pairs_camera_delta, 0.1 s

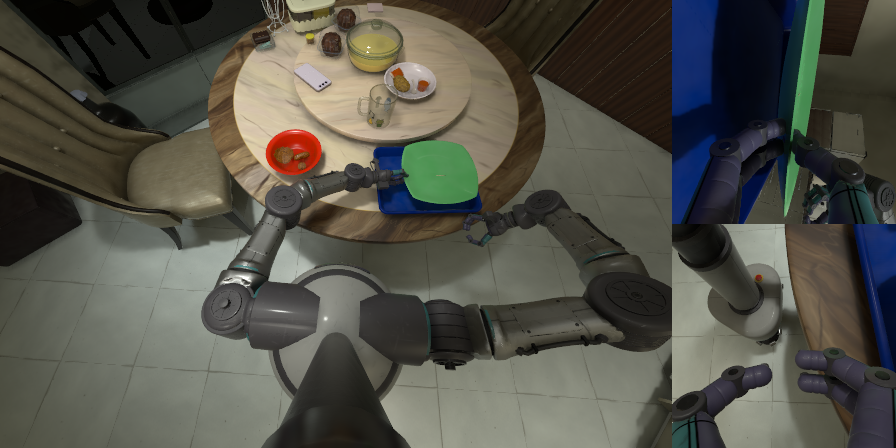R 345 25 598, -58 34 75, -1 -92 40, 13, tips 0 -12 84, 8 12 85, -8 12 84. L 212 -146 689, 95 -8 29, 24 -36 -90, 0, tips 0 5 95, 8 -3 96, -8 -3 95. Camera 1417, 0 -36 -93

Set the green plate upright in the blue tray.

R: position x=+0 y=+0 z=+0 grip=+1 index index_x=+0 index_y=+1 index_z=-1 middle middle_x=+0 middle_y=+0 middle_z=+0 | L: position x=-1 y=+5 z=+14 rotation rx=-1.5 ry=-6.7 rz=+2.1 thumb thumb_x=+0 thumb_y=-29 thumb_z=-28 index index_x=+0 index_y=+24 index_z=-18 middle middle_x=+0 middle_y=+24 middle_z=-17
